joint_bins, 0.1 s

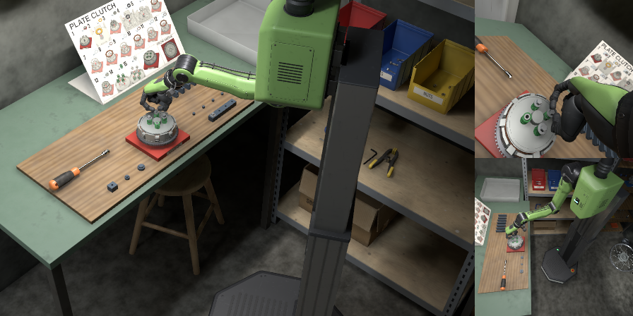R joints 0 12 100 -65 20, 488 -249 966, -1 0 -100, 96 -27 0, 0, tips 11 37 107, 25 54 109, 7 44 70, -10 42 62. Torso joints 931. Base. Camera -66 1304 2317, 13 -71 -69, -98 -21 4

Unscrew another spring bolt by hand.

128 128 128 128 128 0 128 128 128 128 129 128 128 128 128 128 128 128 128 128 128 128
